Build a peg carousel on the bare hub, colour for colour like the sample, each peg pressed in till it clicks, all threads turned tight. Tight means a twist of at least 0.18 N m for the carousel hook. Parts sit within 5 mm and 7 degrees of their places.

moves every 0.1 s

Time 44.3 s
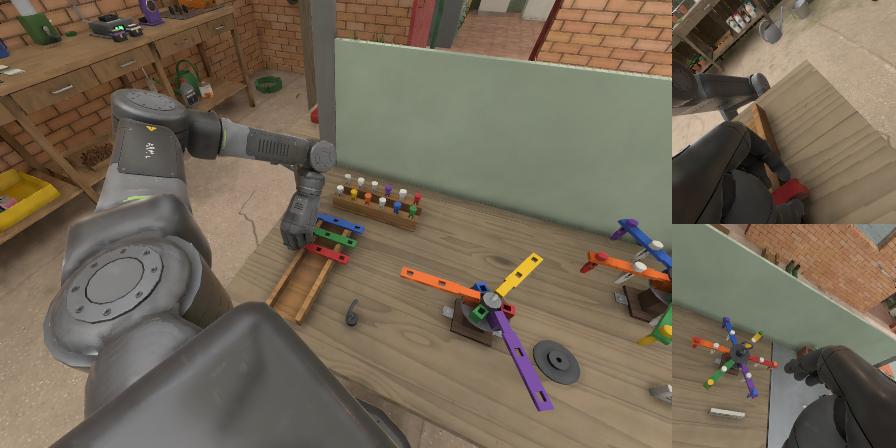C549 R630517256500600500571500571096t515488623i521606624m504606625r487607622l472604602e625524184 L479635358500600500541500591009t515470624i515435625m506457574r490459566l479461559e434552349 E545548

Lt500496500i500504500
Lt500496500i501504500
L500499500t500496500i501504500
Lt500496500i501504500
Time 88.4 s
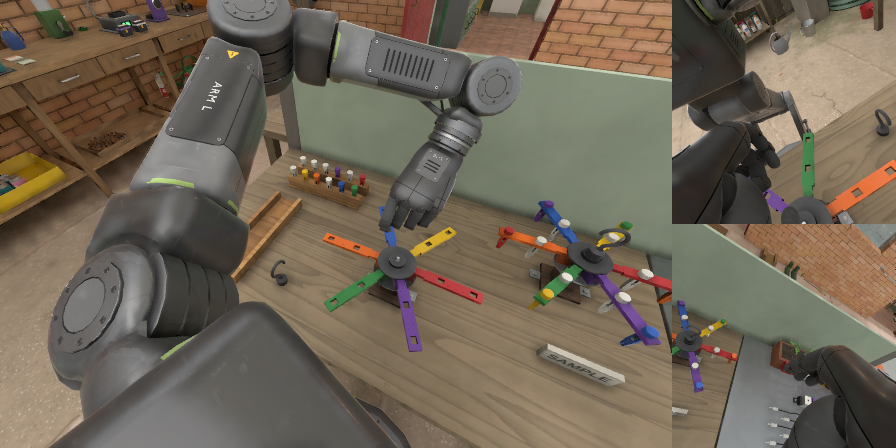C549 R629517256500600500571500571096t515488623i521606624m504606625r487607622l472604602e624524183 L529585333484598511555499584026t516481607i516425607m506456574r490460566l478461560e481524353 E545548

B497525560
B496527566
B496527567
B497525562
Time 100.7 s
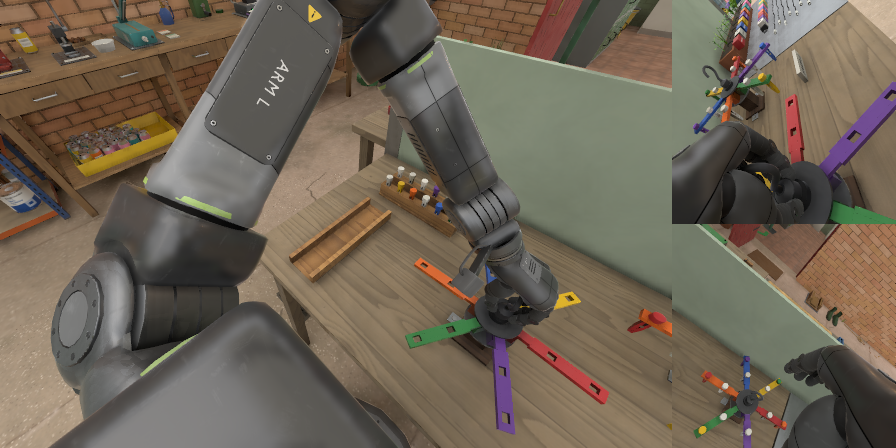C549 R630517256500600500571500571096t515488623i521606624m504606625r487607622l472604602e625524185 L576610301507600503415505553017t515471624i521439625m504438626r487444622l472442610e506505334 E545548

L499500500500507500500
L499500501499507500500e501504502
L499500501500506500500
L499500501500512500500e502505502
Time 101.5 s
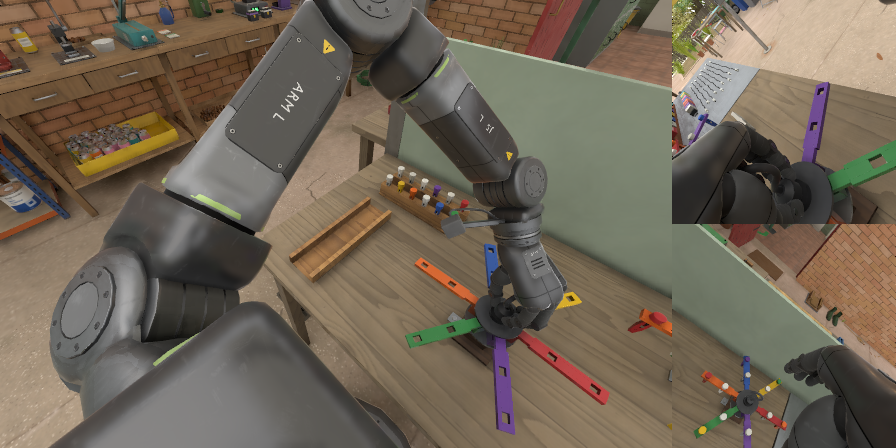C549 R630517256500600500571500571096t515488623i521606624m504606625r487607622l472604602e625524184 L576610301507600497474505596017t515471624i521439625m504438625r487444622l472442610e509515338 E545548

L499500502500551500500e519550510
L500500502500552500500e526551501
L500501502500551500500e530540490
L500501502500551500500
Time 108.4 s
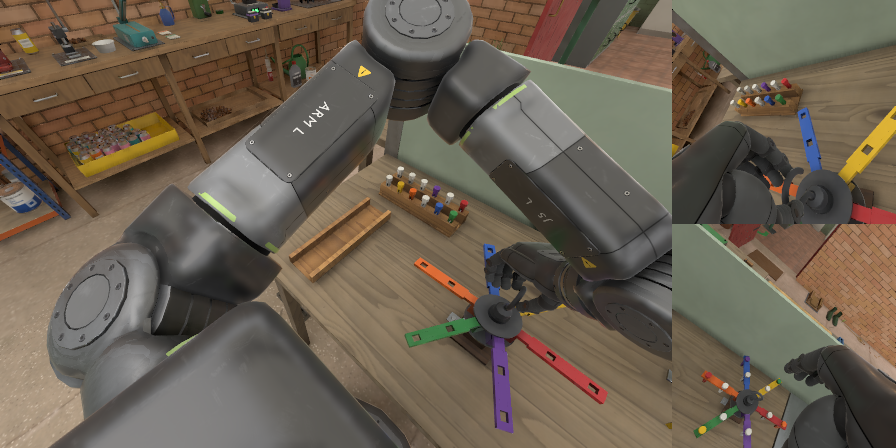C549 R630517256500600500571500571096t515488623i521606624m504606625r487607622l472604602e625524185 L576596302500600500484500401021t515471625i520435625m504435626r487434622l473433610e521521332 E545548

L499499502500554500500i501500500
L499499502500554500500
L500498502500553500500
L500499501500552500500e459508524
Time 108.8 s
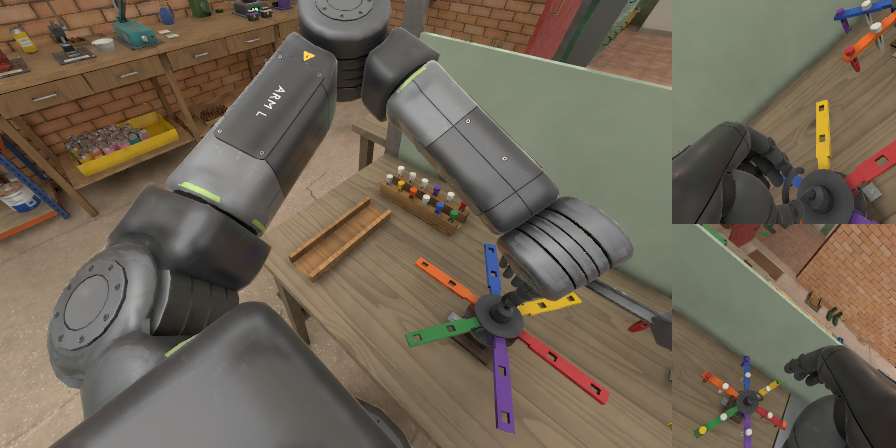C549 R630517256500600500571500571096t515488623i521606624m504606625r487607622l472604602e625523185 L576596303499600500418499443021t515471625i521435625m504435626r487434622l473433610e505522344 E545548

L501499501499551499500t499498499
L501499501499543499500
L500499501499533499500i500501500e481502507
L500498501500519499500
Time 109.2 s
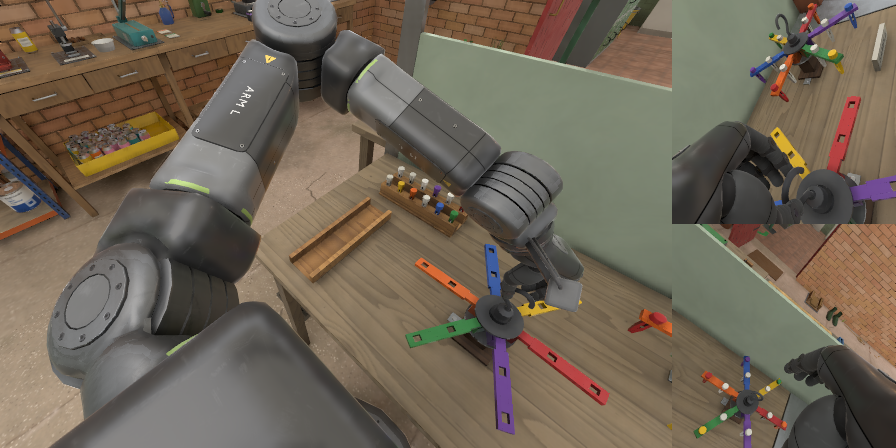C549 R630517256500600500571500571096t515488623i521606624m504606625r487607622l472604602e625524184 L577596303500600500400500504021t515471624i521435625m504435626r487434622l473433610e492525350 E545548

L501498500500507499500t499499500
L500498500
hold
L499499500500498500500
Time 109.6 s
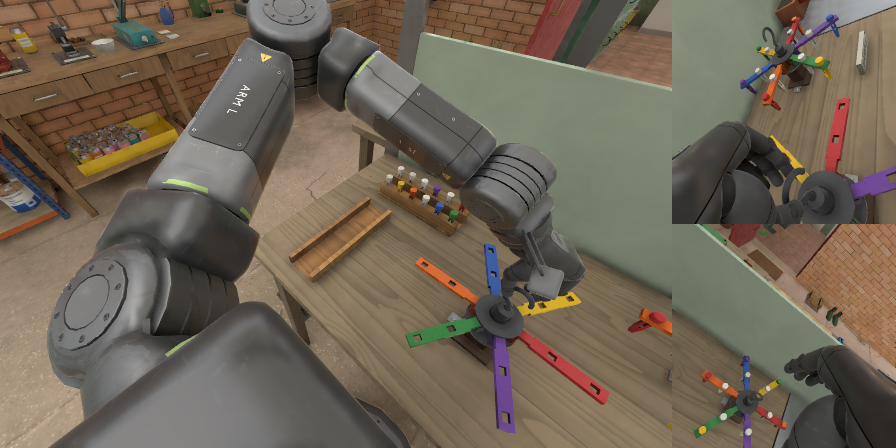C549 R630517256500600500571500571096t515488623i521606624m504606625r487607622l472604602e625524184 L577596303500600500401500510021t515471624i521435626m504435626r487434622l473433610e491525350 E545548

L498497500500488501500
L497495499500476501500
L498492499500463500500
L498490499500453500500t501500500
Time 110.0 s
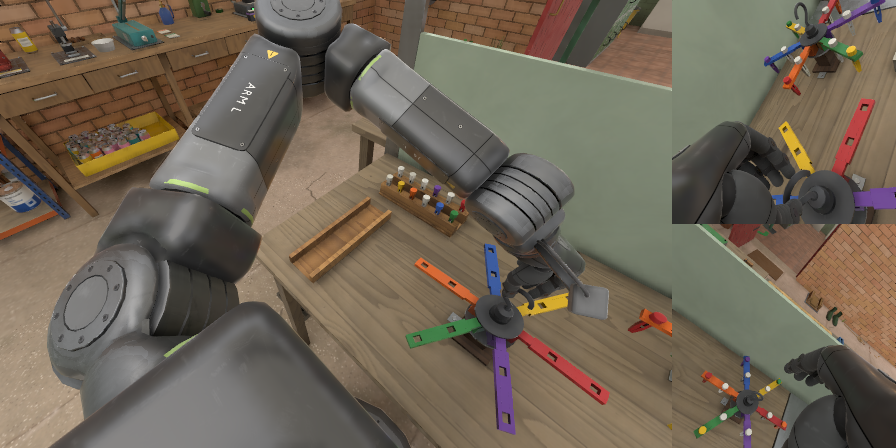C549 R630517256500600500571500571096t515488623i521606624m504606625r487607622l472604602e625524184 L577594303499600500403499477020t514470624i521435625m504435626r487434622l473433610e496523348 E545548

L498489499500448500500t501501500e538482475
L498489498501447500500
L498490499501445500500
L498494499500445501500
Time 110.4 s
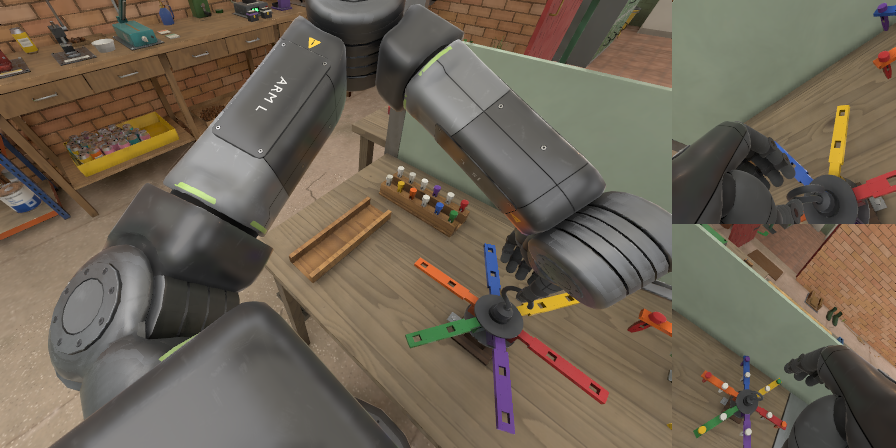C549 R630517256500600500571500571096t515488623i521606624m504606625r487607622l472604602e625524185 L576590303500600500448500415021t515471624i521435625m504435626r487434622l473433610e512517337 E545548

L498497499500445501500
L498499498500444501500e534503470
L499499498500445500500
L500499498500445500500e525527487
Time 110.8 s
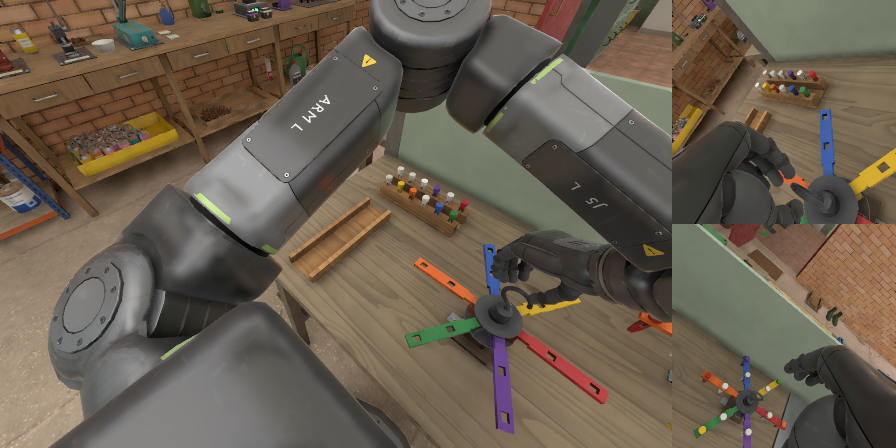C549 R630517256500600500571500571096t515488623i521606624m504606625r487607622l472604602e625524185 L576590302500600499527499404021t515471624i521435625m504435626r487434622l473433610e526518326 E545548

L499500499500446501500
L499501499500445501500
L499500499500446500500e509510493
L499500499500446500500
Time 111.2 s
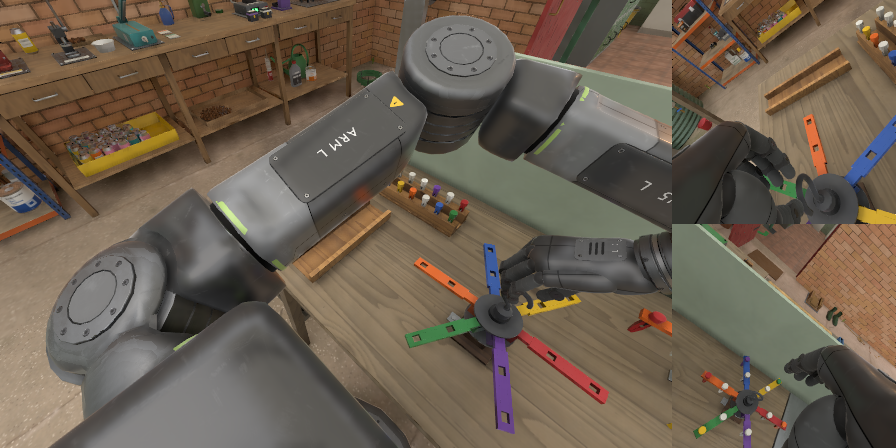C549 R630517256500600500571500571096t515488623i521606624m504606625r487607622l472604602e624523185 L576590301500600499588500453021t515471624i521435625m504435626r487434622l473433610e532527323 E545548

L500502499500446499500e500517507
L500507500500448500500e495530516
L499511501500464500500e495527514
L498514501e500518506
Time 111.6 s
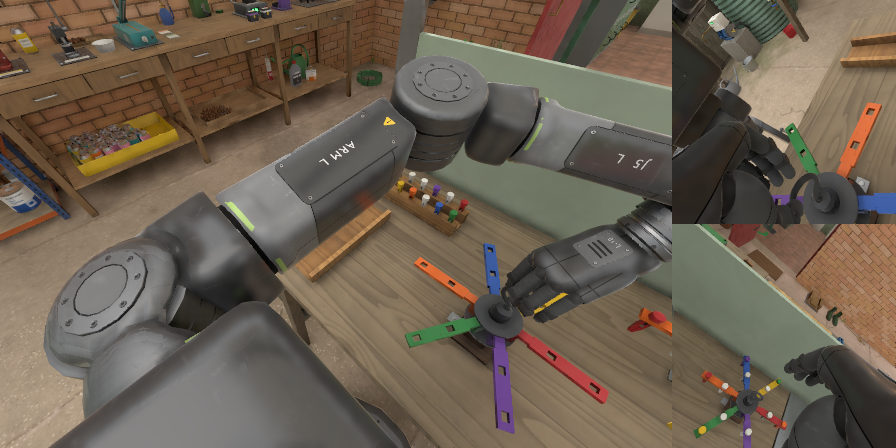C549 R630517256500600500571500571096t515488623i521606624m504606625r487607622l472604602e625523185 L577593301500600499598500522021t515471624i521435625m504435626r487434622l473433610e531537327 E545548

L498511500500515499500e506504495
L497505499500540500500e507490488
L497500499501552500500e508483486
L497499500501555500500
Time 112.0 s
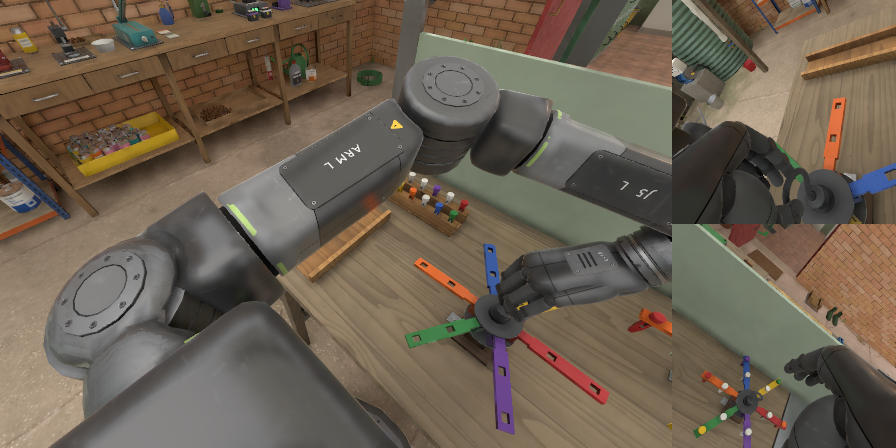C549 R630517256500600500571500571096t515488623i521606624m504606625r487607622l472604602e624524185 L576596301500600500597500477021t516471624i521435626m504435626r487434622l473433610e533535324 E545548

L497499501500555500500e497491501
L497499502499554500500
L498499502500555500500e488480507
L498499501500555500500t498500501e485468504
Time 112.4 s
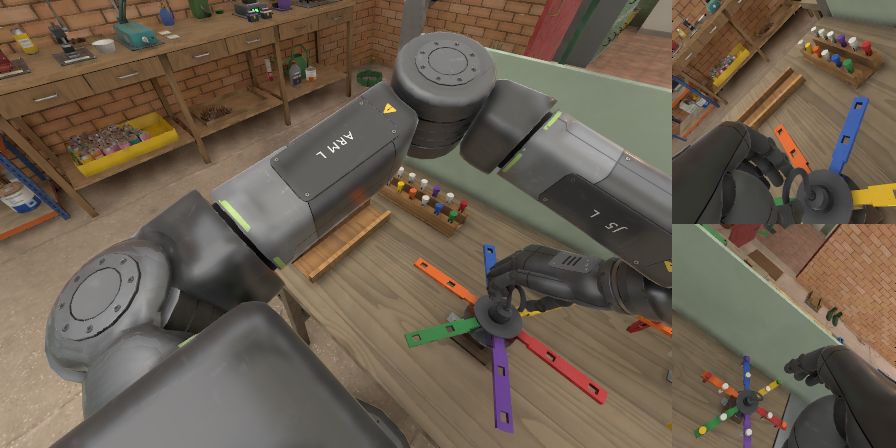C549 R630517256500600500571500571096t515488623i521606624m504606625r487607622l472604602e625524185 L576596302500600500549500413021t516471624i521435626m504435626r487434622l473433610e530529326 E545548

L498499501500554500500
L498499502500554500500t498499500
L498499502500553500500
L499499502500554500500e465501530
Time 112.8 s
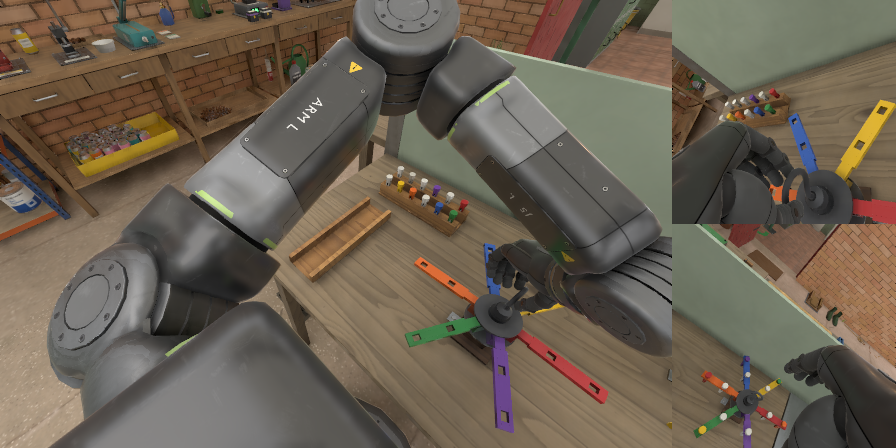C549 R630517256500600500571500571096t515488623i521606624m504606625r487607622l472604602e625523185 L576596302500600500470500405021t515472625i521435625m504435626r487434622l473433610e519521334 E545548

L500499502500554500500
L500499501500554500500i499500500
L500499501499554500500
L500500501499552500500e458507522
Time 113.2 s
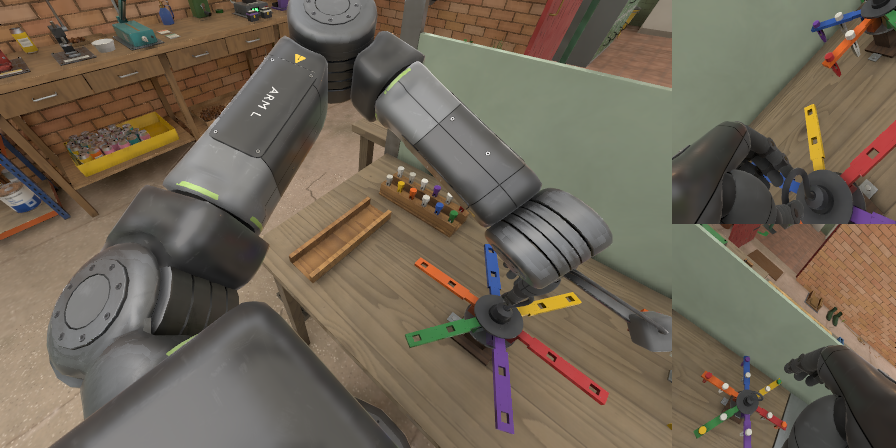C549 R630517256500600500571500571096t515488623i521606624m504606625r487607622l472604602e625524184 L576596302499600500410499456022t515472625i520435626m504435626r487434622l473433610e501524346 E545548

L500499501499545499500
L501499501500537499500t500499499i501501499
L501499501500523499500
hold
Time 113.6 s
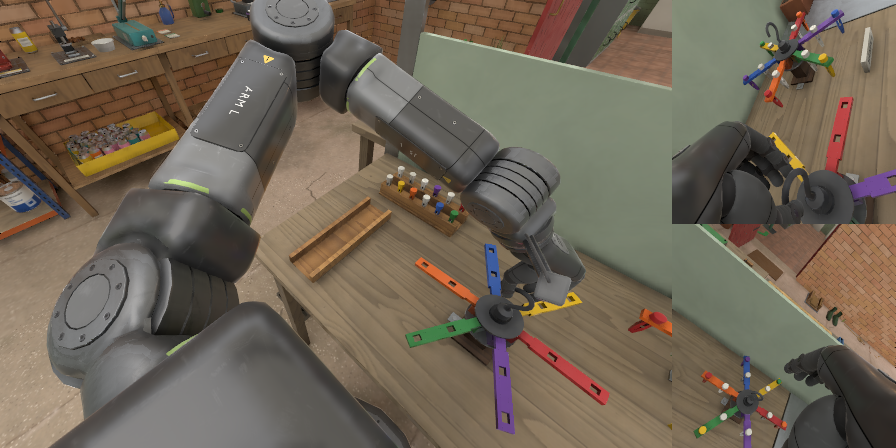C549 R630517256500600500571500571096t515488623i521606624m504606625r487607622l472604602e625524184 L577596303500600501400500509022t515472624i521435625m504435626r487434622l473433610e492525350 E545548

L499499501499501500500
hold
L499498500i500499500m500502499r500503500l500503500
Lt500496499i500500501r500506500l500505500
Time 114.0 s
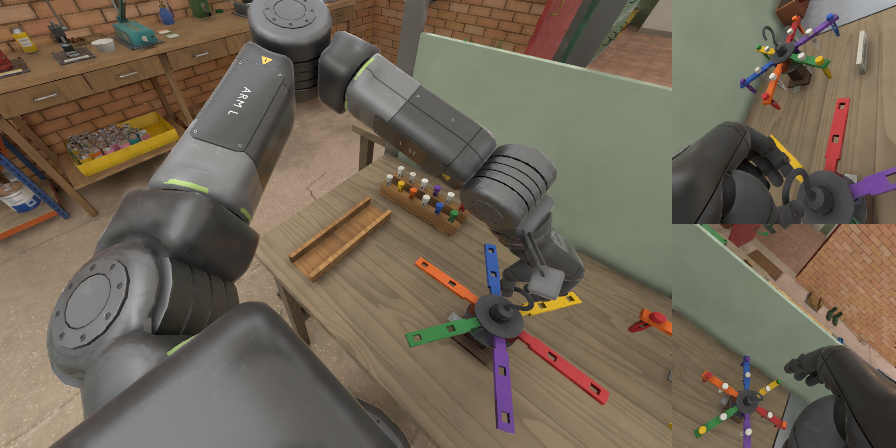C549 R630517256500600500571500571096t515488623i521606624m504606625r487607622l472604602e625524184 L577596303500600500400500510022t515472624i521435625m504435626r487435622l473434610e491526350 E545548

L499497500500491500500
L498495499500479500500i500501500
L497493499500465500500m500501500l500501500
L498491499500455500500t499502501m500498500r500495500l500495500e529484483
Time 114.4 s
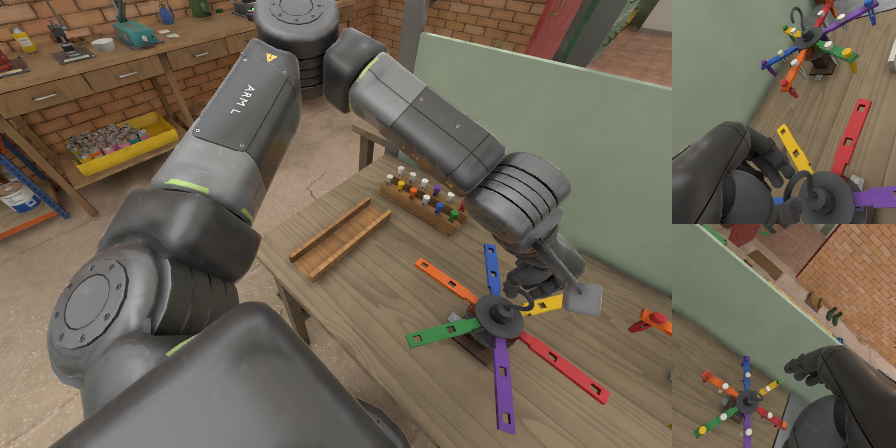C549 R630517256500600500571500571096t515488623i521606624m504606625r487607622l472604602e625524184 L577595303500600500402500481017t515468623i521436625m504437625r487440622l473438610e495524349 E545548

L498489499501449500500e538481476
L498488499501446501500t500502501e542482471
L498491499500445501500e543488468
L498493499501445500500e541492467
